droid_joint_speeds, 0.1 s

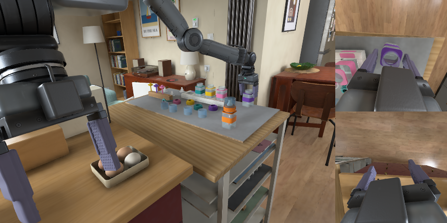R joints -12 -8 20 130 -12 -97 -10, 385 -342 279, 33 -9 -94, -2 -100 9, 94. L joints 23 23 49 44 15 -65 1, 388 716 84, 7 18 -98, 92 -38 0, 72. Torso joints 715. Base. Camera 588 -433 436, -52 77 -37, 84 53 -7

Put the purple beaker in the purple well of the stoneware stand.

[0.00, 0.00, 0.00, 0.00, 0.00, 0.00, 0.00, 0.00, 0.00, 0.00, 0.00, -0.01, 0.00, 0.01, 0.00, 0.24, 0.000, 0.000, 0.000, 0.00]
